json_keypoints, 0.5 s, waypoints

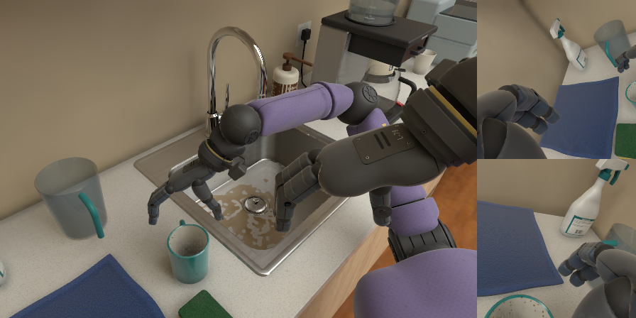R 591 -270 310, -1 26 -97, 100 4 0, 83, tips 17 -20 99, 26 101 101, 7 101 101. L 406 -80 538, 0 0 -100, -100 0 0, 83, tips 17 11 104, 26 -92 107, 7 -92 107. Camera 509 146 789, -2 -78 -63, -100 0 3
{"right": {"points": [592.2, -301.9, 425.6, 539.8, -272.5, 309.8, 642.3, -268.5, 309.9], "thumb": [16.8, -19.7, 99.2], "index": [26.3, 100.5, 101.4], "middle": [7.2, 100.5, 101.4]}, "left": {"points": [405.9, -80.2, 657.7, 354.4, -80.0, 537.7, 457.0, -80.1, 537.6], "thumb": [16.7, 10.8, 104.2], "index": [26.3, -91.8, 106.6], "middle": [7.2, -91.8, 106.6]}}

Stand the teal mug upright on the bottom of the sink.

{"right": {"points": [590.3, -286.4, 357.2, 537.8, -256.8, 241.4, 640.3, -253.0, 241.4], "thumb": [16.8, -15.7, 102.2], "index": [26.3, 94.9, 104.8], "middle": [7.2, 94.9, 104.8]}, "left": {"points": [406.5, -80.2, 657.3, 355.1, -80.1, 537.4, 457.7, -80.3, 537.3]}}
